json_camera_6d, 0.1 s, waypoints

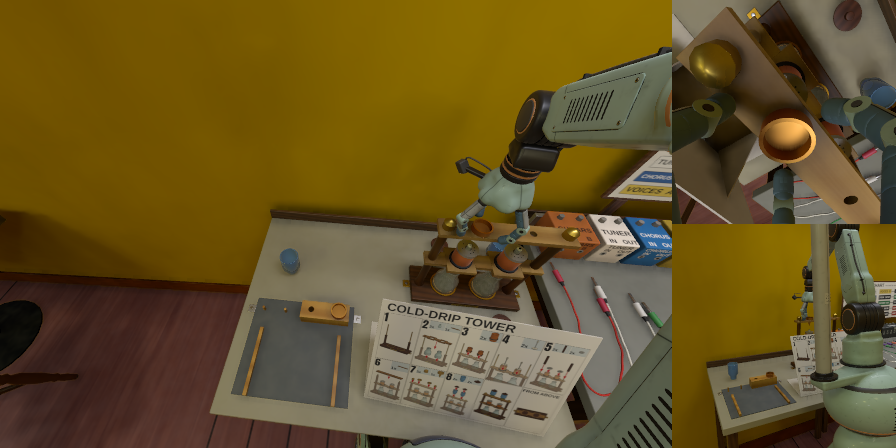R 315 4 595, 0 62 79, 96 -23 17, 74, tips 0 -48 146, 34 20 146, -41 23 146. Base. Head 6 52. Camera 1516, 0 -62 -79
{"arm": {"position": [0.315, 0.004, 0.595], "rotation": [-0.283, -0.753, 0.594, 0.959, -0.226, 0.171], "gripper": 0.074, "thumb": [0.000, -0.048, 0.146], "index": [0.034, 0.020, 0.146], "middle": [-0.041, 0.023, 0.146]}, "base": [0.000, 0.000, 0.000], "head": [0.104, 0.908]}

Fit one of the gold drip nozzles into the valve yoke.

{"arm": {"position": [0.315, 0.004, 0.596], "rotation": [-0.283, -0.760, 0.585, 0.959, -0.224, 0.173], "gripper": 0.007, "thumb": [0.000, -0.028, 0.142], "index": [0.019, 0.011, 0.139], "middle": [-0.019, 0.011, 0.139]}, "base": [0.001, 0.000, 0.000], "head": [0.103, 0.900]}
